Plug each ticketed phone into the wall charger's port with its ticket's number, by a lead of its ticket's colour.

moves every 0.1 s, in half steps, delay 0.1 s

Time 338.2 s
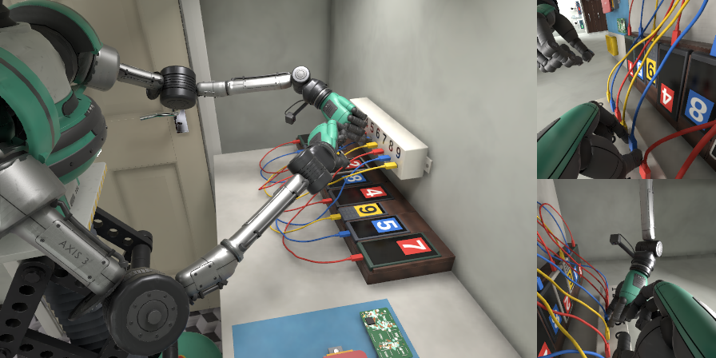C532 R539593429569549553467456583009t518530606i518564608m506543574r490540566l479539560e459593324 L558601461585553508496492600004t522464623i515435626m507455562r490457556l478458551e436571482

L478506491496490466500i500498500m500500501r500500501e445546506
L480506492496490466500t498503500i500501500m500501503r500501502l500501501
L481506494497490468500t496503501i500503500m500501505r500502503l500502503
L484504494498492473500t494504501i500504500m500500506r500501503l501502505
L488504495499494480500t495503501m499500506r500503504l500501504
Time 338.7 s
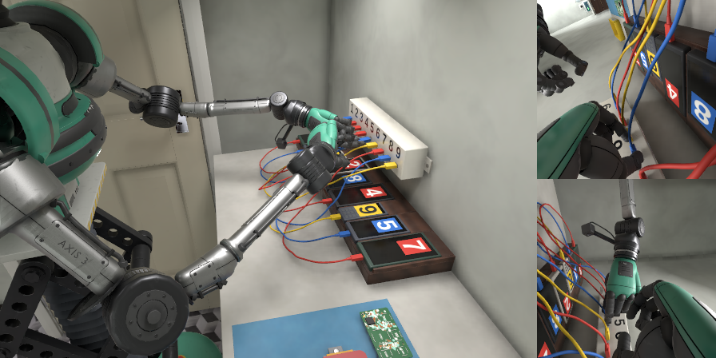C532 R539593429569549553467456583009t518530606i518564608m506543574r490540566l479539560e459593324 L553603460595529514487497599008t523467623i515432626m507456564r490458557l478459552e422583482

L493502499500496489500t496502500m499500505r500501506l500500503
Lm500501504l500500502
L500500500t498501500m500500502
Lm500500502r500500502l501500502
hold
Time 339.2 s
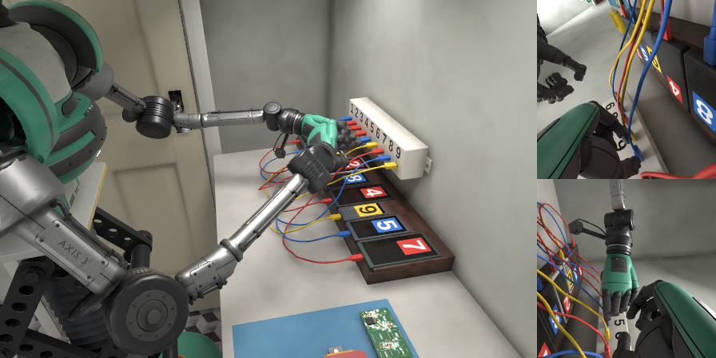C532 R539593429569549553466456583009t518530606i518564608m506543574r490540566l479539560e459593324 L551603459597517517483500598009t516470624i516435626m506457572r490460565l478460558e418588479

hold
L499498499m500500501l500501501
hold
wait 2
L498504496t500495500i500506500
L498506493503500500500
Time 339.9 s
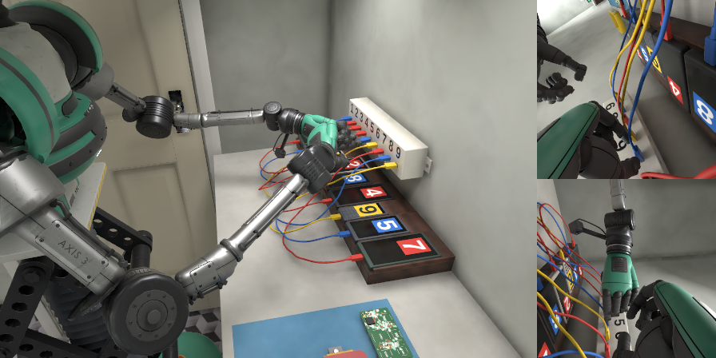C532 R539593429569549553467456583009t518530606i518564608m506543574r490540566l479539560e459593324 L551603459597517517483500598010t515471624i516436626m506457574r490460566l478461560e418588479

Lt500495500i501506500
Li500502499
Lt500492498i501510497m500500499r500500499l501500499
Lt500499500i500501500m500499500r499500500l501500500
Lt500496499i500504499r500500499
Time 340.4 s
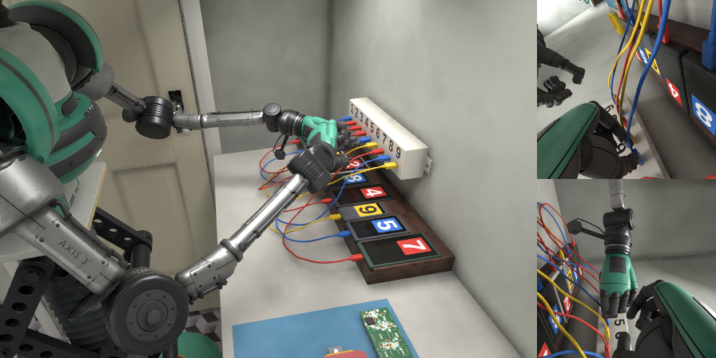C532 R539593429569549553467456583009t518530606i518564608m506543574r490540566l479539560e459593324 L551603458597517517483499598000t515464624i516444625m506457574r490460566l479461560e418588479

Lt501488496i502511496m500500497r500499498l500500498
L501500501t502485494i503514494r500500497
L507500501t501491497i502509497m500500497r500500497l501500497
L513498504t500495499i500505499m500500497r500500497l501499497
L517496508m500500497r500500497
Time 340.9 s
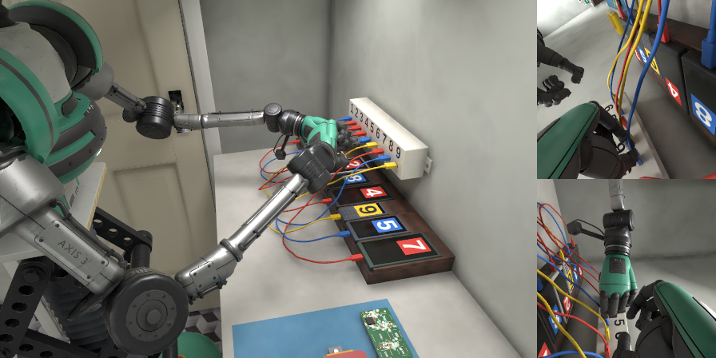C532 R539593429569549553466456583009t518530606i518564608m506543574r490540566l479539560e459593324 L552604458597517517483499599000t516462624i517446625m506456571r490460563l479461557e418588478

L525496512i500505498m500500497r500500497l500500498
L530496514t500496499i501504499m500500497r500499497l500500498
L532498513t499498500i500504499r500499499l500499499
L527498509t499499500i501503499m500500499
L524500509t499500500i500502499m500500502r500500502l500500501
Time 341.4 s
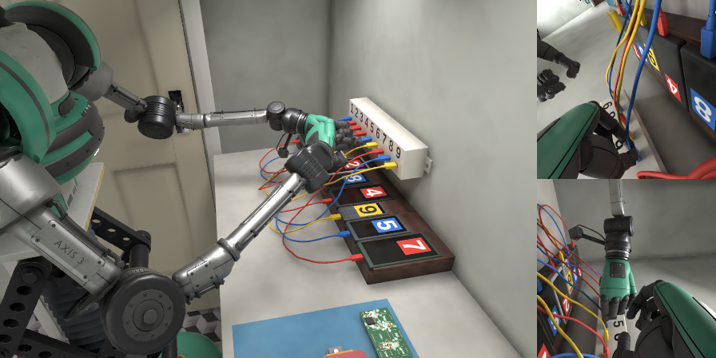C532 R538592429569549553466456583009t518530606i518564608m506543574r490540566l479539560e459593324 L553603459597517517483499599000t516461624i516446625m506456566r490459559l479460554e421588477

L514502502t499500500i500501500m500500503r500500502l500501502
L503502497m500500503r500500503l500501502
L501502496500498500500t499497499i500503499
Lt499497499i500502499r500500501
L503500497i500501500
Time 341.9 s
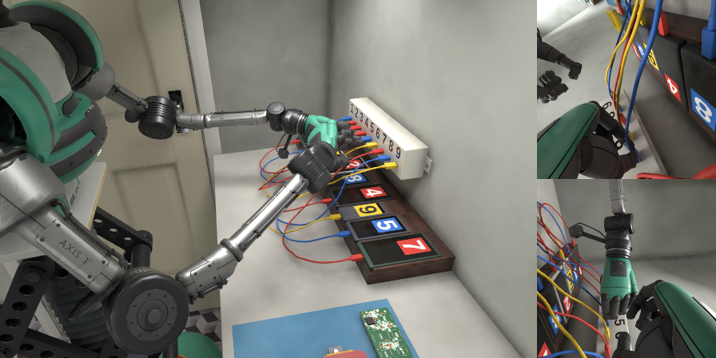C532 R539593429569549553467456583009t518530606i518564608m506543574r490540566l479539560e459593324 L553603459597517518482499598000t515463624i516446625m506456570r490459562l478460556e420588477

Lt500498500
Li500501500m500500501l501500501
Lt501500500i500497500m500500502r500500501
Lt500504500i499492500m500500503r500500502l500500502
Lt501507500i499489500m500500504r500501503
Lt500507500m500500502r500500502l500500502
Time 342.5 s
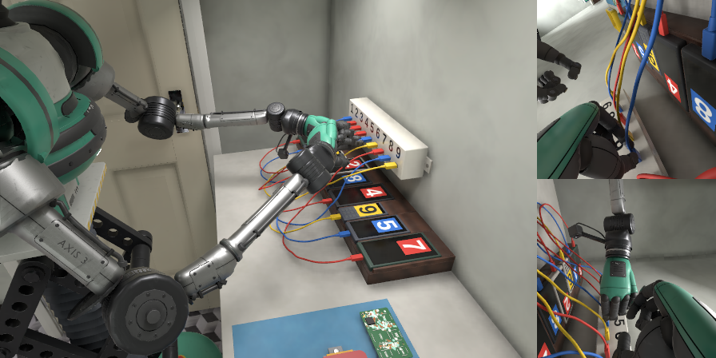C532 R539593429569549553466456583009t518530606i518564608m506543574r490540566l479539560e459593324 L553603459597517518482499598000t515465624i516444625m506456572r490459563l479461557e420588477

Lt500506500m500500501r500500502
Li499496500
Lt500501500l500500501
R496500499500502500500 L499496499
R481498491494510500500 L493482499t500499500i499497501e492490520
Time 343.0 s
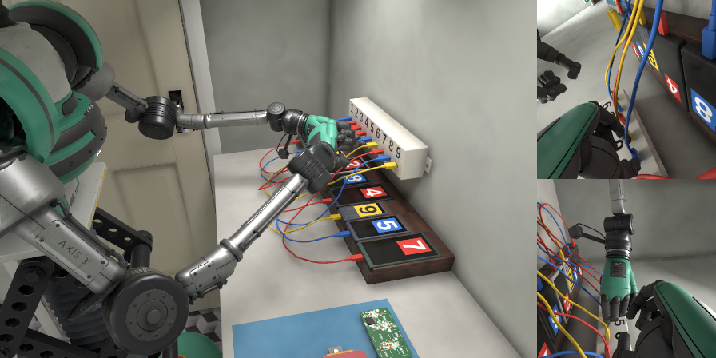C532 R539593429569549553466456583009t518530606i518564608m506543574r490540566l479539560e459593324 L554603459597517518482499598012t515473624i515436625m507456574r490459566l479461559e420588477

R461494480490516502500 L486464492
R444486472485524502500 L485452469
R434484466482530502500 L491452442i500501500
R433484463480534504500 L503466421
R435488462480536504500 L513486409
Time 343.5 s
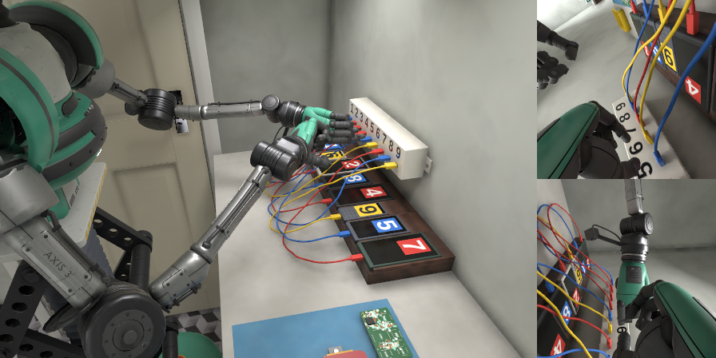C532 R528591424575555536482465592009t518530606i518564608m506543574r490540566l479539560e449598321 L551595453597517518482499598012t515472624i515433626m507456574r490459566l478461560e419584484

R436488460479536505500e435526527 L517498402
R435488462479536505500e453516519 L517500404
R433486463479534505500e474508511 L515512422
R432486464479534505500e494502503 L515526443
R434488466478534504500e505500507 L511534467
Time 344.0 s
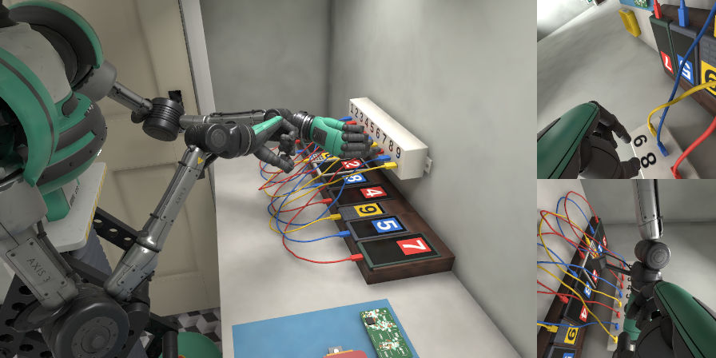C532 R511589412579562501513481597009t518530606i518564608m506543574r490540566l479539560e434605327 L555594429597517518482499598012t515472624i515434626m507456574r490459566l478461560e426588471

R436488466479534502500e509500514 L508536486
R445490471483528503500e515498516 L505532494
R457492476486522503500e511498518 L504526498
R474496487490512502500 L503516500
R490498496496504502500
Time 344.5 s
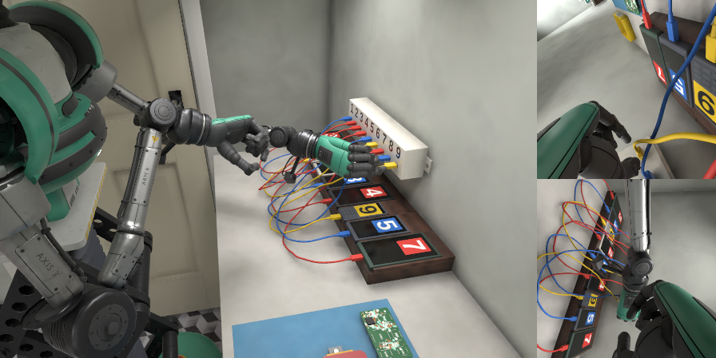C532 R496586403573562471540497592009t518530606i518564608m506543574r490540566l479539560e435605329 L558603424597517518482499598012t515472624i515434626m507456574r490459566l478461560e429588468

hold
R501502501499500501500
Lt500498500i500504500
R500500500 Lt500495500i501506500
Li501507500
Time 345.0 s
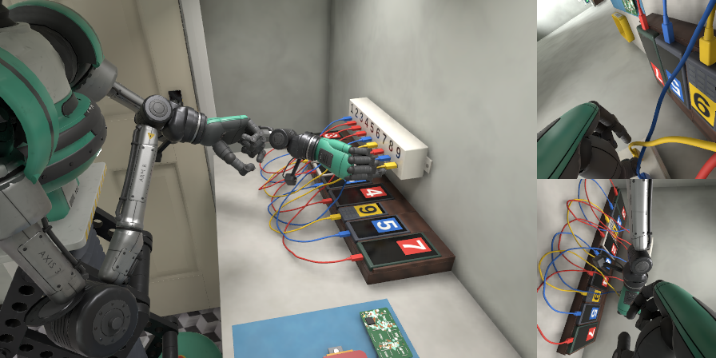C532 R494586402572562468541499591009t518530606i518564608m506543574r490540566l479539560e435605330 L558604424597517518482499598011t515472624i515434626m507456574r490459566l478461560e429587468

Lt500496500i501506500
Lt500496500
Lt500498500i500504499
Lt501489497i502512496m500500498r500500498l501500498
Lt500499500i500501500m500501500r499500500l501500500
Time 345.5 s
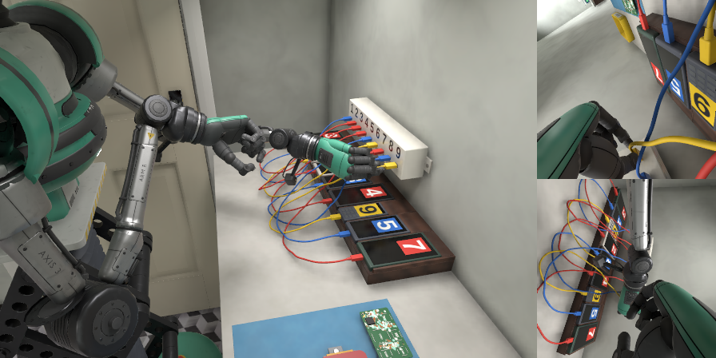C532 R494586402572562468541499591009t518530606i518564608m506543574r490540566l479539560e435604330 L558603424597517518482499598000t515465624i516444626m507456574r490459566l478461560e429587468

Lt500500501i500496501m500500501
Li499495501r500500501l500500501
L504498501500502500500
L513500501i500499500
L519500504i500501500
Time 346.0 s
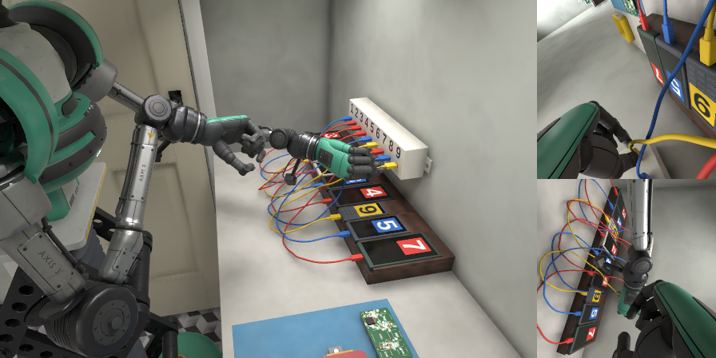C532 R494586402572562468541499591009t518530606i518564608m506543574r490540566l479539560e435605330 L558603424597517518482499598000t515464625i516442626m507456574r490459566l479461560e430586469

L517500502
L516498504t500499499
L520498508t499499499
L520500508e519478506
L516498506e507496498
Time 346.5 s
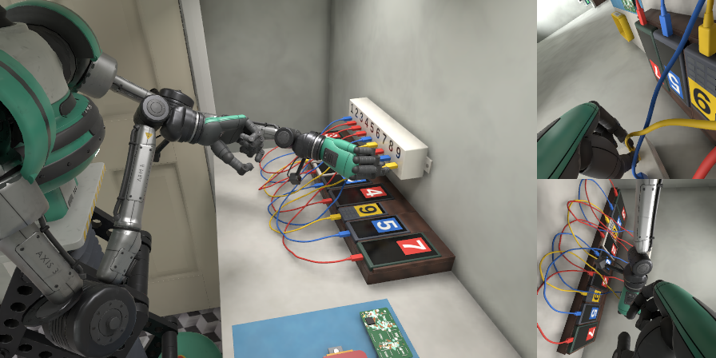C532 R493586402572562468541499591009t518530606i518564608m506543574r490540566l479539560e435604330 L561603424597517517483499599000t516464624i516442626m507456574r490459566l479461560e435580472

L506498500e493514490
L499498499i500503499
L497498500t499499500i501503499
Li500503499
hold
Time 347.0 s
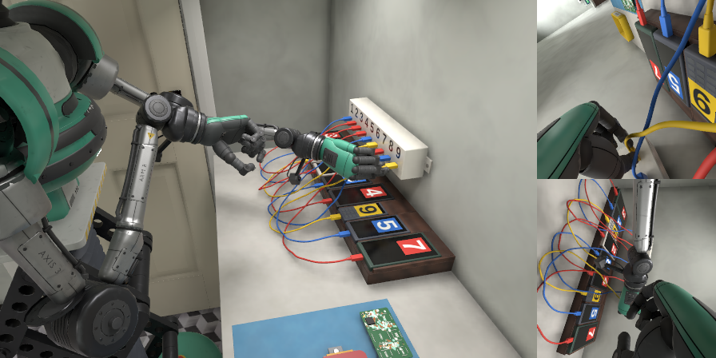C532 R495586402572562468541499591009t518530606i518564608m506543574r490540566l479539560e436604330 L560604424597517517483499598000t515464624i516442626m507456574r490459566l479461560e433583470

Li500503499
Lt499502500i500500499
Lt499509500i499493498
Lt499515500i499487499
Lt500513500i499488500
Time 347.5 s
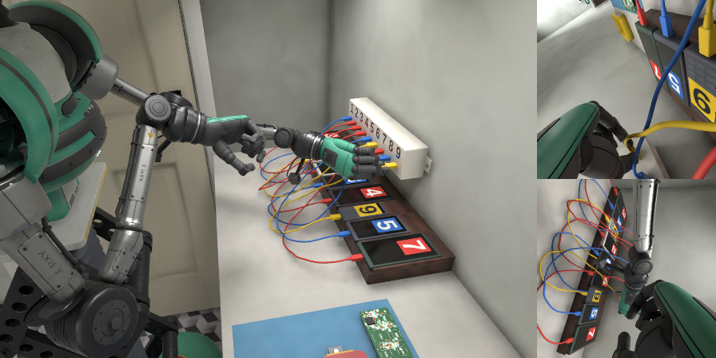C532 R494586402572562468541499591009t518530606i518564608m506543574r490540566l479539560e436604330 L560603425597517517483499598002t515466624i516441625m507456575r490459566l479461560e433583470

Lt501506500i500494501
Li500499501
L497496500
L489480498500500503500
L477462492499500507500
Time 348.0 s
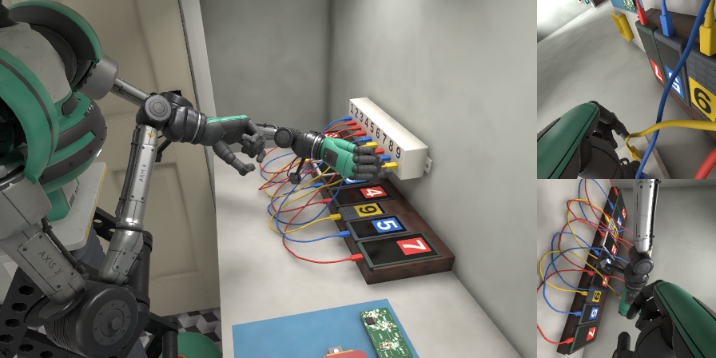C532 R494586402572562468541499591009t518530606i518564608m506543574r490540566l479539560e435604330 L560603424597517517483499598018t515476624i515430625m507456575r490459566l479461560e432583470

L469454493496500519500
L462456497494500527500t500499500
L459468512494500533500
L457480529494500536500
L455488546493500537500
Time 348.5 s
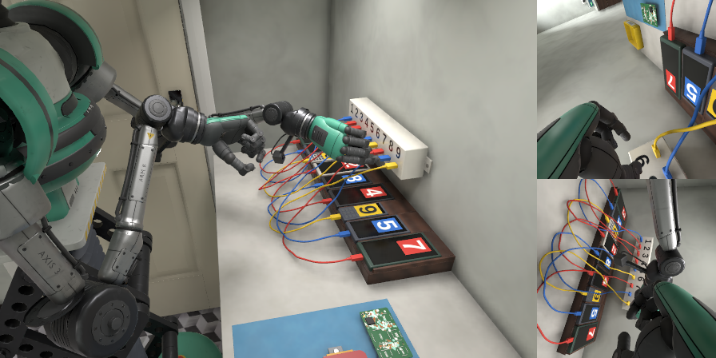C532 R494586402572562468541499591009t518530606i518564608m506543574r490540566l479539560e435604330 L551594424592536516483499599018t515476624i515430625m507456574r490459566l479461560e427589467

L453496560493498537500e487488537
L452504570493500537500
L451510577493500537500
L451514580493500537500
L452520581493500537500
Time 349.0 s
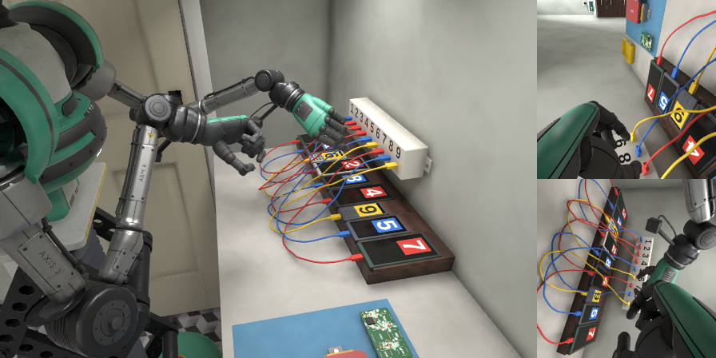C532 R494586402572562468541499591009t518530606i518564608m506543574r490540566l479539560e436605330 L538594440575565514482499598018t515476624i515430625m507456574r490459566l479461560e424586478

L452524581493500537500
L451526583493500537500
L451530583493500537500
L455530578493500537500
L463526567494500533500
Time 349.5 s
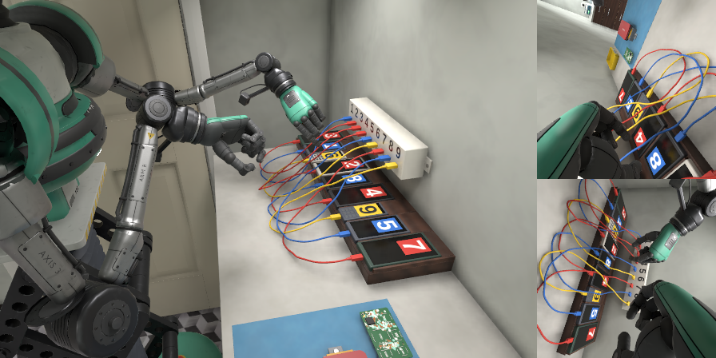C532 R494586402572562468541499591009t518530606i518564608m506543574r490540566l479539560e436605330 L524602462550586510482499598018t515476624i515430625m507456574r490459566l479461560e420580488

L471520552497500524500
L483512528
L495504509499500504500
hold
hold
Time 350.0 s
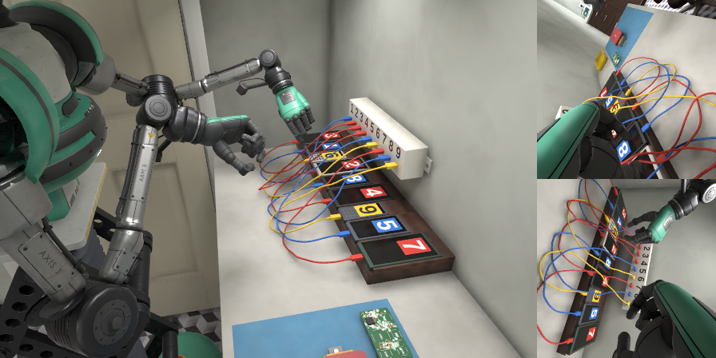C532 R494586402572562468541499591009t518530606i518564608m506543574r490540566l479539560e436605330 L517606473534594506483500598018t515476624i515431625m507456574r490459566l479461560e419577490

hold
hold
L510516501500500503500t500502500i500498500
L519536504500500506500
L524546503500498506500
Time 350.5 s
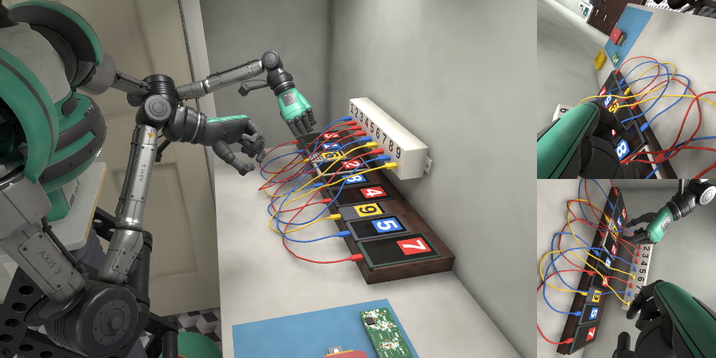C532 R494586402572562468541499591009t518530606i518564608m506543574r490540566l479539560e436605330 L518609473532595506483499598019t515477624i515430625m507456574r490459566l479461560e421577490

L523546505499500504500
L517544502
L510544501500500503500
L506542500
L503538500
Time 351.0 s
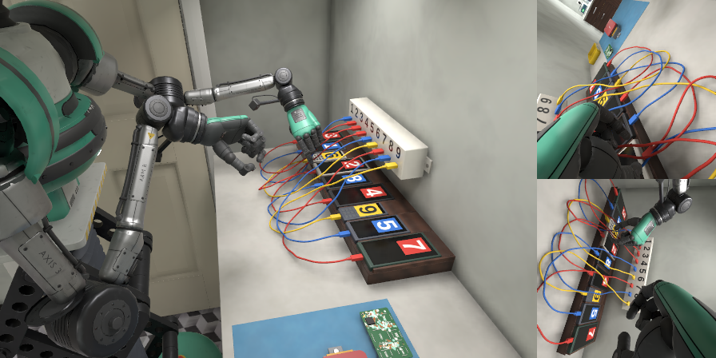C532 R494586402572562468541499591009t518530606i518564608m506543574r490540566l479539560e436605330 L523621474528596506482499598021t515478624i515429625m507456574r490459566l479461560e426577485

L503536500
L503534500
L501532499
L499528499
L499516499
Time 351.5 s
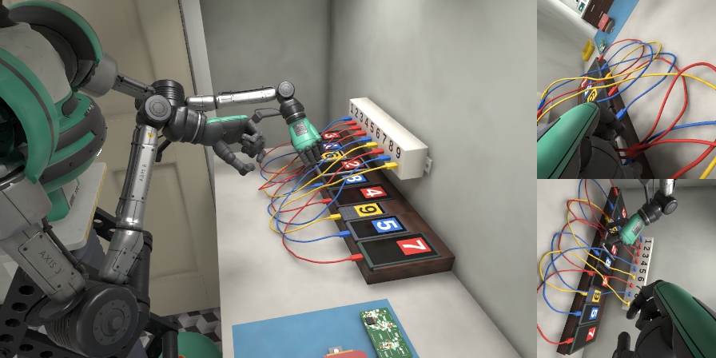C532 R494586402572562468541499591009t518530606i518564608m506543574r490540566l479539560e436605330 L523631474528596506482499598021t515478624i515429625m507456574r490459566l479461560e428579482

hold
hold
hold
L500500503t500495500i500505500
L500502503
Lt500495500i500505500
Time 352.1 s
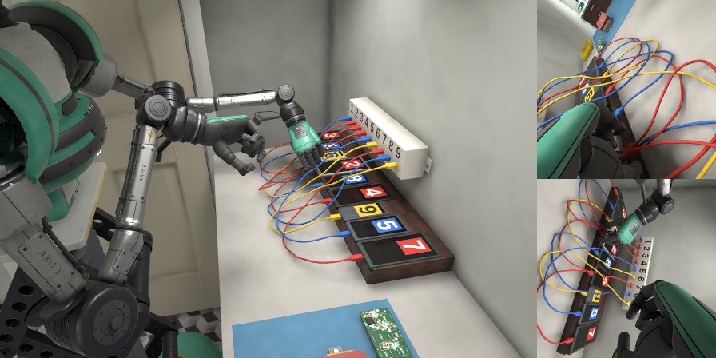C532 R494586402572562468541499591009t518530606i518564608m506543574r490540566l479539560e436605330 L523632474528596506482499598017t515476624i515431625m507456574r490459566l479461560e428579482

Lt500496500i500505500
Lt500496500i500505500
Lt500496500i500505500
Lt500496500i500505500
Lt500496500i501505500
